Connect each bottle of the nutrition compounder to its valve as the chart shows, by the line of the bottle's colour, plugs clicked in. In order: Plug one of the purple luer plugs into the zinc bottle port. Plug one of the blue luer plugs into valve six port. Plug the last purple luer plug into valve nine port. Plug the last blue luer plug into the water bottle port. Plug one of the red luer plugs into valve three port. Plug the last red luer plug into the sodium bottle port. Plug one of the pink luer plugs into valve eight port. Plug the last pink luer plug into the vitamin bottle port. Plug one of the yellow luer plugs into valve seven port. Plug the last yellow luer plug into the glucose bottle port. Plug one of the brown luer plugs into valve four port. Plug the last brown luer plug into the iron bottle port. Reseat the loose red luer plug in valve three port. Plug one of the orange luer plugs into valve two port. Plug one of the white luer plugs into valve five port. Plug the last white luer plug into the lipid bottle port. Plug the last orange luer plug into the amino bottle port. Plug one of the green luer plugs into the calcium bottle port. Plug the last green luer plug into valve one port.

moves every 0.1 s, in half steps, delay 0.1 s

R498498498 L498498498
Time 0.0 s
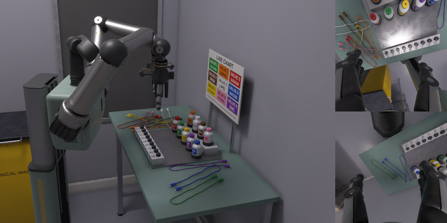C522 R495645638500600500506500600126t500425645i523574647m500574647r477574647e453578574 L490665741501600500493500400126t500576645i523426647m500426647r477426647e413584752

Li500498499r500498499
Li500490495r500490495
Li500486493r500486493
Li500480489r500480489
Li500485491r500485491
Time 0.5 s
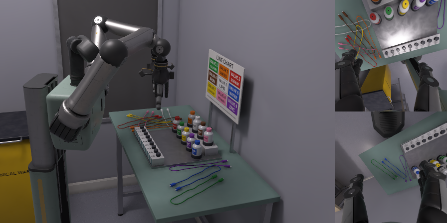C522 R495645638499600500506500600126t500425645i523574647m500574647r477574647e453578575 L490665741501600500493500400126t500576645i523413640m500426647r477413640e413584752

Li500487491r500487491
Li500490492r500490492
hold
hold
Ri500503499r500503499 Li500499499r500499499
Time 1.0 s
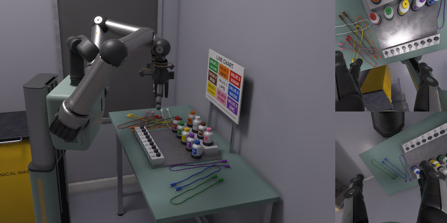C522 R495645638499600500506500600126t500425645i523574647m500574647r477574647e453578575 L490665741501600500493500400126t500576645i523398629m500426647r477398629e413584752

Ri500511495r500511495
Ri500517491r500517491
Ri500519489r500519489
Ri500514491r500514491
Ri500512491r500512491
Ri500509493r500509493
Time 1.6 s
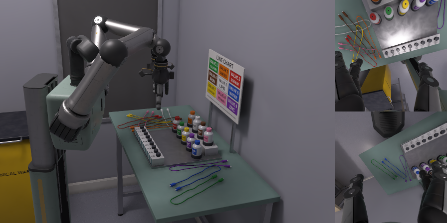C522 R495645638499600500506500600126t500424645i523594636m500574647r477594636e453578575 L490665741501600500493500400126t500576645i523398629m500426647r477398629e413584752

hold
Ri500504497r500504497
R497506496t500504500m500496500 L497504496t500496500m500504500
R495514497t500507500m500493500e505504493 L497514496t500493500m500508500
R496514499t500510500m500490500e501502496 L498514498t500490500m500510500
